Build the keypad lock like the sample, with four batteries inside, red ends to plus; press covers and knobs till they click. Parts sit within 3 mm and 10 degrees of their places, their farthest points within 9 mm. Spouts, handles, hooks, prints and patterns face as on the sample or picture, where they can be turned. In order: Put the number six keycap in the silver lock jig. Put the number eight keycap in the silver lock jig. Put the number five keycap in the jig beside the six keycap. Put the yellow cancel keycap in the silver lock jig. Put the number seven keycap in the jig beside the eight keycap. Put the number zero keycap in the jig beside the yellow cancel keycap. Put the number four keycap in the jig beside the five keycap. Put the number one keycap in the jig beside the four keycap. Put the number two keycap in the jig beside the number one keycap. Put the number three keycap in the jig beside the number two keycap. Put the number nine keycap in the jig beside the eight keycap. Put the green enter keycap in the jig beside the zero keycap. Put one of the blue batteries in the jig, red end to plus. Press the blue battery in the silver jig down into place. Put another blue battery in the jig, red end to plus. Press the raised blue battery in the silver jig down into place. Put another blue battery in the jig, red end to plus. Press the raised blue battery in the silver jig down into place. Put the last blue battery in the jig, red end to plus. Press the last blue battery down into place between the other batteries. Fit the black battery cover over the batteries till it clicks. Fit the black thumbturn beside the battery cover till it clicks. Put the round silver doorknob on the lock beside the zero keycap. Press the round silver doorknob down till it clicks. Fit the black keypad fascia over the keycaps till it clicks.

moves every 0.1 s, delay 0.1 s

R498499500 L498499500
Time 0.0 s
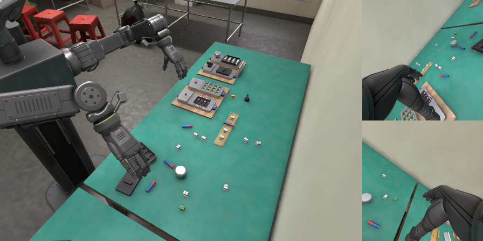C546 R468626335500600500577500436080t513490603i518589604m503590605r489590602l476588586e379574320 L490637455500600500423500564081t513510603i518411604m503410605r489410602l476412586e427626518

R498496500 L498496500
R498489500e501491501 L499489500e501491500
R499480500e501482501 L499480500e501482500
R499473500e501475501 L499472500e501474500
R498471500e501473501 L498470500e501471500
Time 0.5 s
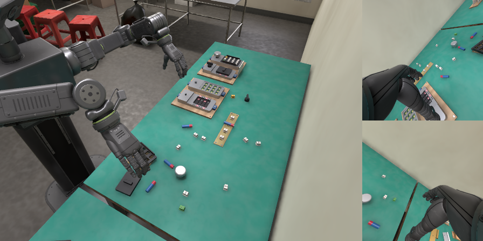C546 R468623335500600500577500436080t513490603i518589604m503590605r489590602l476588586e379572320 L490634455500600500423500564081t513510603i518411604m503410605r489410602l476412586e427624518

R498474500e501474500 L498473500e500472500
R498481500e501480500 L498481499e499479500
hold
L499496500
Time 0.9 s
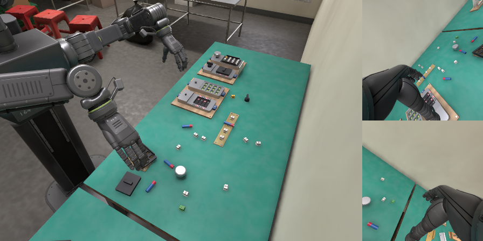C546 R467614335500600500577500436080t513490603i518589604m503590605r489590602l476588586e379562320 L490625455500600500423500564081t513510603i518411604m503410605r489410602l476412586e427615518

L499498500
hold
hold
B501501501
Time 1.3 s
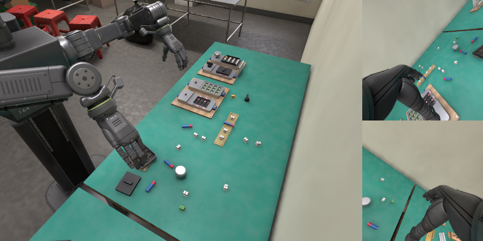C546 R468614335500600500577500436080t513490603i518589604m503590605r489590602l476588586e379562320 L490625455500600500423500564081t513510603i518411604m503410605r489410602l476412586e427615518

B503505507
B508513516
R501500501 B514522526
B519531536
